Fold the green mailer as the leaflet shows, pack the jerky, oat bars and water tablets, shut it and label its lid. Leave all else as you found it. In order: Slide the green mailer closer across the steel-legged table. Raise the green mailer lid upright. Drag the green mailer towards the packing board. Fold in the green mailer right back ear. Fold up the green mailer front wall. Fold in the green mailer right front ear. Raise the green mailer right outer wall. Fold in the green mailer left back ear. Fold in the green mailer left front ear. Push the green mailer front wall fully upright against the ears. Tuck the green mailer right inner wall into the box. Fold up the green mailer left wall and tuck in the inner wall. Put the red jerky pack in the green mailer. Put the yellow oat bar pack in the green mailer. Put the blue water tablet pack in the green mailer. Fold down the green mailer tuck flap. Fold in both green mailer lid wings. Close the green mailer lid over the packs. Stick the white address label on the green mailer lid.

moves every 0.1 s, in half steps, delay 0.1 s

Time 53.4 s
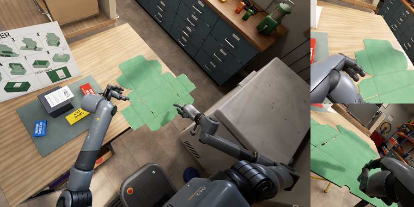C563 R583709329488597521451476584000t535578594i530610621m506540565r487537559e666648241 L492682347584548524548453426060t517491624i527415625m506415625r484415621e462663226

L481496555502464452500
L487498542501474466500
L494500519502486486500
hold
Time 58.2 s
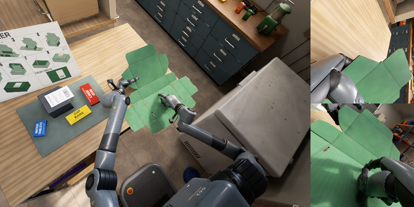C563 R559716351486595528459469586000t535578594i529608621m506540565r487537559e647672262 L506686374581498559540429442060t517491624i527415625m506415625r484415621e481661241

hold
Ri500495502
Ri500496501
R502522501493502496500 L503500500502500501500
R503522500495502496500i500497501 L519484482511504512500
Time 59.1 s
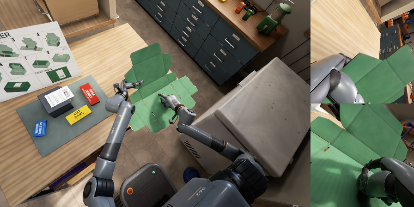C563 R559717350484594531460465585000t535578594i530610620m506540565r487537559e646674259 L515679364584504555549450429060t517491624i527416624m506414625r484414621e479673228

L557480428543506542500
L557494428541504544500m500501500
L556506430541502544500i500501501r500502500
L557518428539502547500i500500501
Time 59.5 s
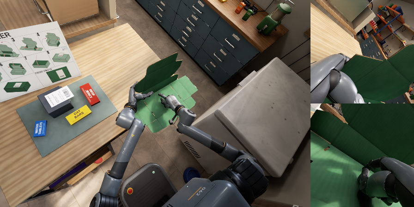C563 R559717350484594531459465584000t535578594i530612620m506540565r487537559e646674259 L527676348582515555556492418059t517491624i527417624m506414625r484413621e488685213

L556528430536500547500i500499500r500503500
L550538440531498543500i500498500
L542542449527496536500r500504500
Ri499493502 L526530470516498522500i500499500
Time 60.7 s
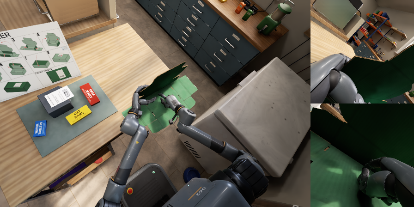C563 R559717350484594531459465585000t535578594i530611620m506540565r487537559e646674259 L528676348583514554555493417060t517491624i527415625m506415625r484417621e485683215

Ri499491503 L444518576456496456500t501487499i500506499m500504499r500502500
L450532570459494459500t501477497i499512499m500507499r500503500
Ri499490504 L453542563461494463500t501476496i499514499m500509499r500503500
L464542551467494471500t499506501i500499501m500501501
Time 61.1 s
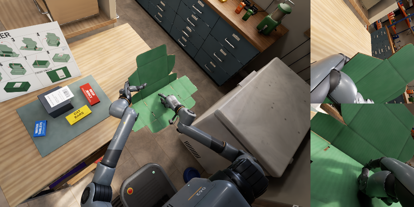C563 R559717350484594531459465585000t535578594i530611620m506540565r487537559e646674259 L515680366584501554546446430036t518475622i526424624m506421624r484419621e477667234

L473536537474496478500t499515502m500498501
L487524521486498488500i501493500
Ri499491503
hold
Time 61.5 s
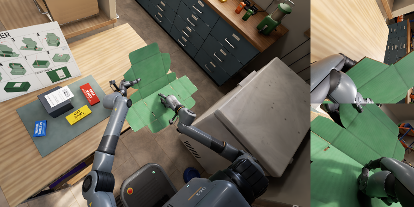C563 R559717350484594531459465584000t535578594i530611621m506540565r487537559e646674259 L510685372583497555538430440047t517484623i526421625m506421625r484420621e479661240

L499502502
Lt500496500i500503500m500503500r500503500
L500504503500498500500t500494500i500505500m500505500r500505500
L503504505499496502500m500505500
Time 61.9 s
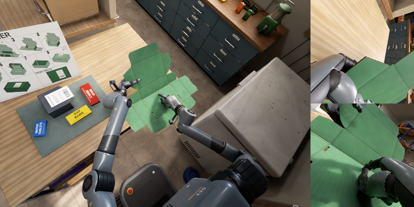C563 R559717350484594531459465584000t535578594i530611621m506540565r487537559e646674259 L510685372583498556539430440045t517484623i526422624m506422625r485422621e479662239

L505506507500496503500t500496500i500504500m500505500r500505500
L503508508500496503500t500496500i500504500m500505500r500505500
L502508507500496503500i500504500m500505500r500505500
Ri499491502 L502506507500496503500t500497500i500504500m500505500r500505500
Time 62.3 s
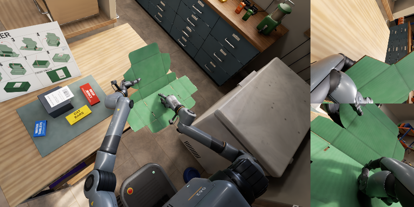C563 R559717350484594531459465584000t535578594i530611621m506540565r487537559e646674259 L510687373581499558542431441033t517478623i526428624m506429625r485428621e481662240

Lt500496500i500504500m500506500r500505500
Lt500496500i500504500m500506500r500505500
Ri499490503 Lt500496500i500504500m500506500r500505500
Ri499489503 Lt500496500i500504500m500506500r500505500
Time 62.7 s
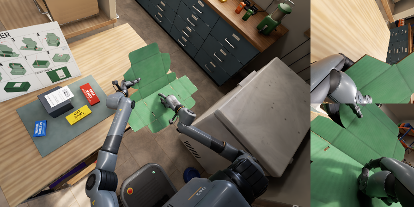C563 R559717350484594531459465585000t535578594i530611620m506540565r487537559e646674259 L510687374580500560543431442023t517474624i525433624m506436625r486434621e481662240

Lt500496500i500504500m500506500r500505500
Ri499489504 Lt500496500i500504500m500506500r500505500
Ri499489504 Lt500495500i500504500m500506499r500505500
R504514498 Lt500495500i500504500m500506499r500505500
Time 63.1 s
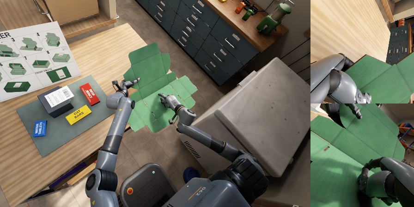C563 R559717351484594531459465585000t535578594i530610620m506540565r487537559e646674259 L510687374580500560543431442013t517470624i525438624m506443625r486440621e482662240

R504502495 Lt500495500i500504500m500505500r500505500
R505488494e515482510 Lt500495500i500504500r500505500
R508474491496500499500e521474513 Lt500495500i500504500m500502500r500505500
R511464488496498502500 Lt500500499i500504500m500500499
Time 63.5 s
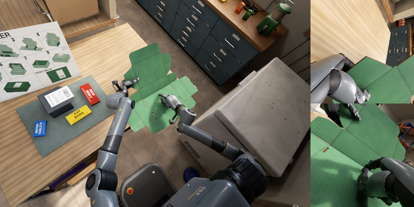C563 R560715350485594529459467585000t535578594i529602623m506540565r487537559e649671260 L510687374580500560543431442003t517465624i524442625m506447625r487446621e482662240

R516458488492496503500i501505499 L498498496i500505500
R520458489489494506500i501509497 L494498495i500505500
R519464490486492509500i501509497 L486500488500498500500t501491498i500502499m500503499r500502499
R514468493484490512500 L476500479500496500500t502483495i500505497m500505498r500503499
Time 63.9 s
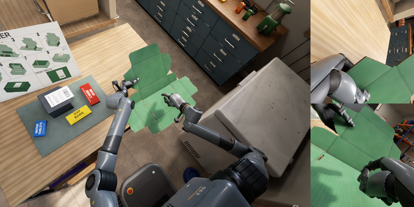C563 R563706347480595523458471586000t535578594i529606622m506540565r487537559e657661262 L510687373580500560543431442002t516466623i524447625m506447624r487448621e480663239

R507474495484490512500 L458500466500496500500t503477492i499508495m500507497r500504498
R503478497485490511500 L444500454500496500500t502480493e454526449
R498482499485490511500 L435500446i499509496e446522443
R497484497484490512500 L429500441501500498500e446516440
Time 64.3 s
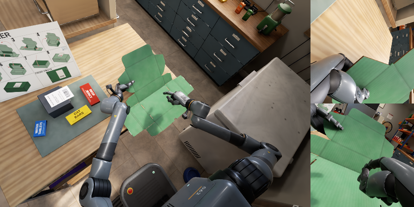C563 R565701346470595509454477586000t535578594i529610621m506540565r487537559e662649267 L500687365578501562546432443000t517461623i524447624m506448624r487448621e471669228

R497484497484490512500 L428500440m500508496e449510440
R497486497482490511500 L426500438e450504438
R494490498482490511500 L424498439e452498440
R493492499483490514500 L424498439e455494439
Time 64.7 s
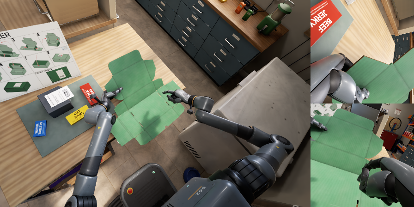C563 R564697345461592494449484584000t535578594i529610621m506540565r487537559e663634274 L483687352578500563546432443000t516461623i524447624m506448624r487449621e461670214

R493494499483490514500 L422500440e458492442
R491496498482490511500 L427500444e465490449
R487500497484490510500e463410555 L442500457500500500500
R493500505489496506500e463434542 L455500469
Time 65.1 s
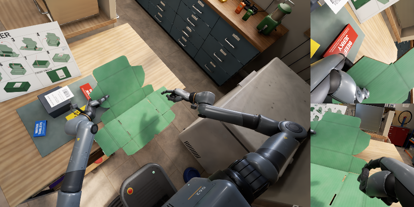C563 R561696344454586480443489582000t535578594i529610621m506540565r487537559e658614285 L467687339578500563546432443000t516461623i524447624m506448624r487449621e453669203

R496500507492500506500e484482518 L464500474
R498500506492498506500e507542498 L466498475
R488500505486492509500 L458500469
R478502510481488513500 L448498465
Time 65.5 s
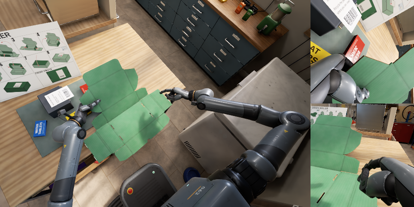C563 R560696345450582472442492581000t535578594i529610621m506540565r487537559e658621286 L459687333578500563546432443000t516461623i524447624m506448624r487449621e451667198

R471504515483488514500 L456502472
R468504515484490512500 L468502482
R477504512486492509500 L479500490
R486502507492496506500 L491498495
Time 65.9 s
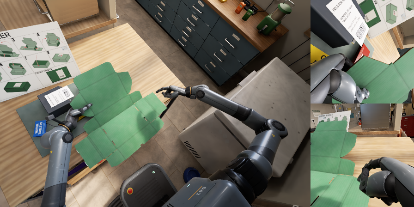C563 R553697348445572458436497577000t535578594i529610621m506540565r487537559e654639288 L450687328578500563546432443000t516461623i524447624m506448624r487449621e449666195

R493500502496498505500 L497498497
R497500500
hold
hold
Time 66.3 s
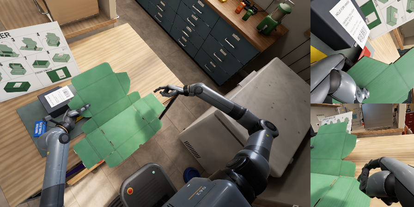C563 R552697348444569454435497576000t535578594i529610621m506540565r487537559e653641288 L449687327578500562546432443000t516461623i524447624m506448624r487449621e449666195

L498500506500502500500
L496500510500504500500t504472487i499514494m500511494r500505498
L495498512500506500500t505465482i499518491m500513493r500506497
L494500510t504473487i499514493m500510494r500504498
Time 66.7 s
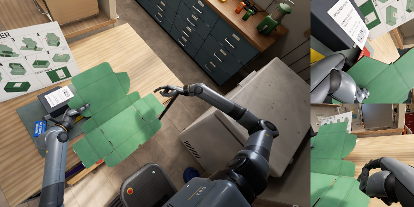C563 R552697348444569455435497576000t535578594i529610621m506540565r487537559e653641288 L449687328579500561544432442000t516461623i524447624m506448624r487449621e449666198

R497500503 L498498506500502500500t501491497i500505498m500504498r500501499
R492502506 L500500500t500501500i500499500m500499500r500499500
R477506517496496502500 Lt500502500i500499500m500499500r500498500
R461512532493494505500 Lt500502500i500498500m500498500r500498500
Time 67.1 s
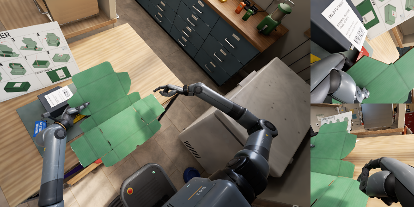C563 R551697349444569454434497575000t535578594i529610621m506540565r487537559e650644290 L448687329580500560544432441000t516463623i524445624m506447625r487448621e450665199

R449516543492492506500 Lt500502500i500498500m500498500r500497500
R445518545492492506500 L497502500t500506500i501494500m500492500r499493500
R449516538492494506500 L487500491t500511500i501488500m500487500r499490500
R452514530493496505500 L473498479t500516500i502483501m500483500r499486500
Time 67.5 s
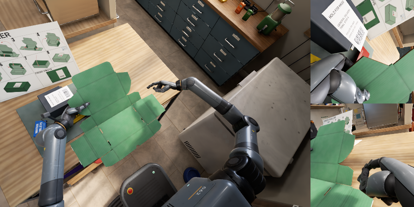C563 R539701358444563446430499571000t535578594i529610621m506540565r487537559e635654298 L448687329580500560544432441009t516467623i525441624m506441625r486442621e449665199

R455514522495496503500 L456498462m500486500
R455512519497496503500 L444496446i501492500r499489500
R464510514499498502500 L443488437i500497500r499492500
R475506507499500502500 L453480435502502501500
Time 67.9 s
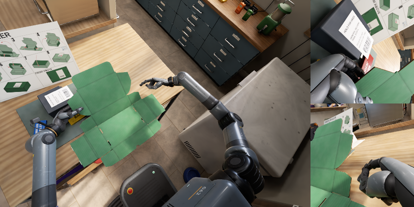C563 R529703363444559442427500569000t535578594i529610621m506540565r487537559e623658303 L437687320580500560544432442038t516481623i526426625m506425625r485428621e447664191

R487504502 L478474443506512511500r500498500
R497502500500500500500 L504474456511522520500
L524476463518532529500
L536478465522540535500t501500500e493494486
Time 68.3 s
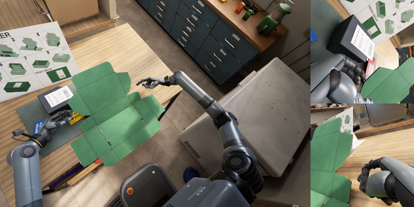C563 R527704363444559441427500569000t535578594i529610621m506540565r487537559e621659304 L434682308586506551544440433040t516481623i526425625m506425625r485425621e446663185

L540482466524542539500
L542486470525542541500
L542492476524542539500
L541498483522540538500
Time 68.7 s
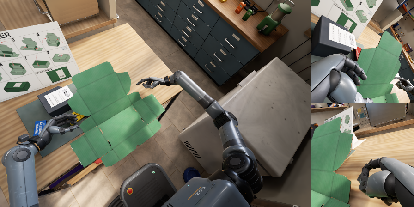C563 R527704363444559441427500569000t535578594i529610621m506540565r487537559e621659304 L444679300593527525533467412040t517481623i526425625m506425625r485425621e445662184

L540502490522540538500
L541506493524542539500
L542508497524542539500
L544512501524540539500
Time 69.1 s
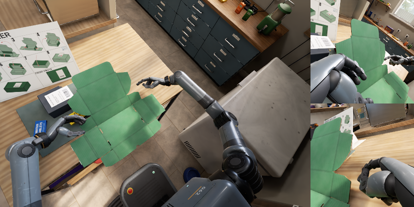C563 R527704363444559441427500569000t535578594i529610621m506540565r487537559e621659304 L452681297586551503510490401040t517481623i526425625m506425625r485425621e445662188

L546514503522540538500
L548516502522540538500
L551518502522540538500
L554522502524540537500
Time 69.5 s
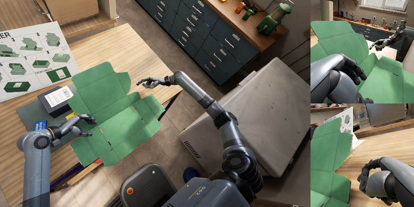C563 R527704363444559441427500569000t535578594i529610621m506540565r487537559e621659304 L462685297566575491479506402040t517481623i526425625m506425625r485425621e445662193

L551528502524540537500
L550534504524540539500
L546538508524542539500
L542540513524542539500
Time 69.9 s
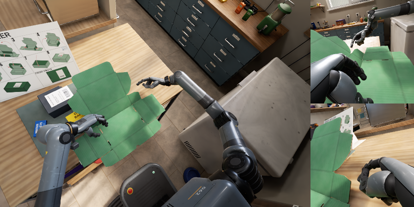C563 R527704363444559441427500569000t535578594i529610621m506540565r487537559e621659304 L472692298537592490447512416040t517481623i526425625m506425625r485425621e447663197

L534538519524540539500
L527534524522538538500
L518524519516526527500
L511512512511514515500
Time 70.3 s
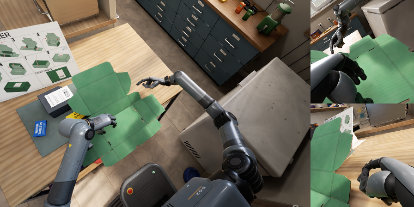C563 R527704363444559441427500569000t535578594i529610621m506540565r487537559e621659304 L478700302510599498424506435040t517481623i526425625m506425625r485425621e448663201

L503506505505506507500
hold
L498500499500500500500
hold
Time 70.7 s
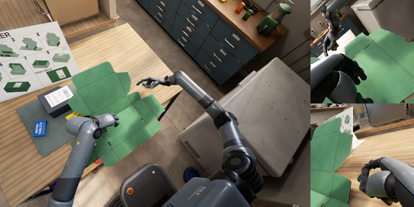C563 R527704363444559441427500569000t535578594i529610621m506540565r487537559e621659304 L479702304503600502420503440040t517481623i526425625m506425625r485425621e448663203

L500498500i500499500
Lt515493501i501489500m500495501r500499500
Lt540475494i503469496m500479503r499487502
Lt551454479i505450486m500446495r497463498
Lt538438462i506447475m500433480r495445486
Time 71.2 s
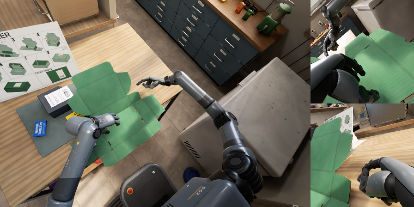C563 R527704363444559441427500569000t535578594i529610621m506540565r487537559e621659304 L478702304503600502420503440046t556460619i529395622m506401628r484410623e448663203

Lt503437456i504467480m500448476r495448476
Lt486457469m500475481r497468479
Lt489483488i501494494m500495495r499491492
Lt494498501i500500501m500509508r500501501
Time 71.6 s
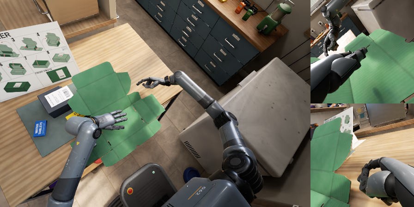C563 R527704363444559441427500569000t535578594i529610621m506540565r487537559e621659304 L479702304503600502420503440027t562400576i533362601m506350605r478359601e448663203

Lt496508510i499509509m500551523r503525516
Lt488514515i497523518m500596501r507577512
Lt479519515i497524516m500596455r508598473
Lt479516509i498515509m500557441r505572446
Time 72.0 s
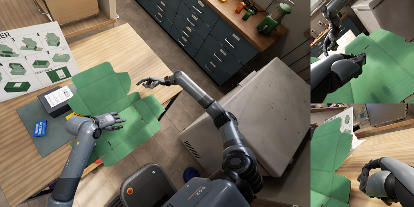C563 R527704363444559441427500569000t535578594i529610621m506540565r487537559e621659304 L479702304503600502420503440000t551412590i531380616m506445609r486435614e448663203

Lt486510505i499510504m500515457r502529449
Lt495505501r500503477
Lt497501499m500500494r500500493
L500504500i500501501r500499495
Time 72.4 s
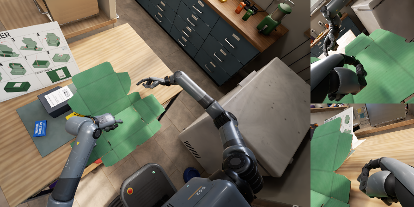C563 R527704363444559441427500569000t535578594i529610621m506540565r487537559e621659304 L479702304503600502420503440000t537422594i530389620m506460567r487463564e448663203

L503520503t498500501
L506536502t499501501
R498502496501500498500 L506542502t500501501
R495508488505502497500 L502538501
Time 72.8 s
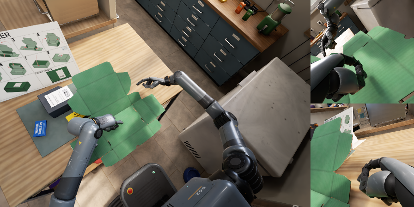C563 R527705363445559441427500569000t535578594i529610621m506540565r487537559e621659304 L479708305503600502420503440000t535423594i530390621m506460564r487462559e450665203

R481530455516504488500e536494486 L500530500
R476546421523504483500 L501520498
R505526422517492499500 L500518497
R537496442508480515500
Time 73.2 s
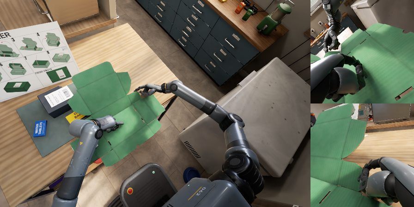C563 R525711350449569450427495568000t535578594i530611620m506540565r487537559e630658299 L479711304504600504420506440000t535423594i530387619m506460564r487462559e451666203

R540480448507472519500 L503514500
R521474439514470517500 L503514500i500504501
R488480431519478514500e523504477 Li500504501
R457492431521488510500 Li499505502
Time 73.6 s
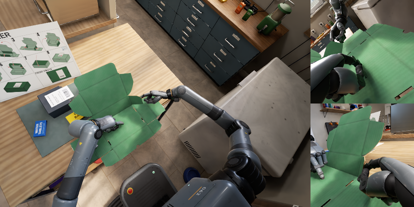C563 R529706336450569447417479552000t535578594i530611620m506540565r487537559e637660292 L479711305505600504420506440000t535423594i530387619m506460564r487462559e451666203

R428510448525498508500
R414526470529504507500i500499501 L501514498
R424532492526506504500i500499501 Li499506502
R447532506519506503500
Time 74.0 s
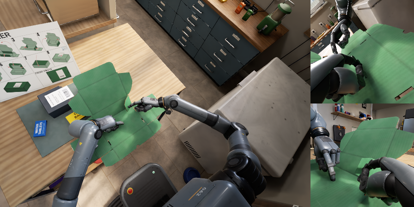C563 R513711329446575462419466547000t535578594i529610621m506540565r487537559e633664292 L479711305505600504420507440000t535423594i530388620m506460564r487462559e451666203

R471522509510504501500 Li499507503
R498504506i500501500
R539476504
R572458509500500500500i500500499 Li499508503
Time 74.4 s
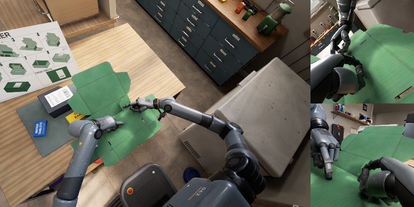C563 R513711330445577466420463547000t535578594i530610621m506540565r487537559e633664292 L479711305505600504420507440000t535423594i530388620m506460564r487462559e451666202

R582466540i500498500
R578482563500500503500i500501499 Li499509503
R569486539498498511500i500501500
R565486493499498523500e532520445 Li499509503
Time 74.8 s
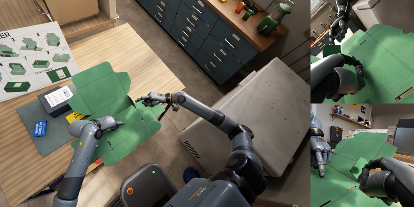C563 R528705338444576467421461547000t535578594i529610621m506540565r487537559e640661289 L480711305505600504420507440000t535423594i530389620m506460564r487462559e451666203

R575490457504498538500e533542404
R585496436510496549500e521562372
R582510428519498545500e509556368
R569528424526502534500e500542378 Li499509503
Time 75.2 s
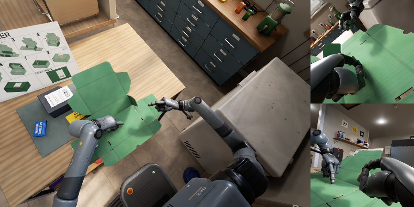C563 R546703326422556471437434541000t535578594i530610621m506540565r487537559e646672262 L480711305505600504420507440000t535423594i530389620m506460564r487462559e451666203

R552546413534506527500e487536378
R534558403539508526500e473532381
R513566406540510524500e457530397
R497572412540510524500e445530417 Li499510503
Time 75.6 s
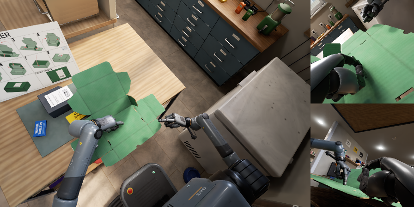C563 R554714307411545491455414522000t535578594i530610621m506540565r487537559e641679237 L480711305505600504420507440000t535423594i530389620m506460564r487462559e451666203

R477582419537512524500e430532437
R459588425533516523500e421534457
R431580442521514518500e419534483
R411564462509508514500e424532505
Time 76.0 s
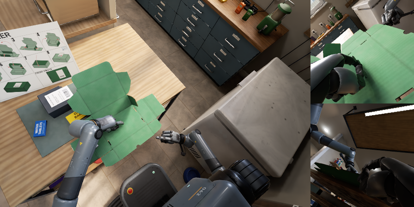C563 R546731291405528510472404504000t535578594i530610621m506540565r487537559e625687227 L480711305505600504420507440000t535423594i530390620m506460564r487462559e451666203

R424538484505502507500e446522516
R448518499500500503500
R478508504
R492502503 Li499511504
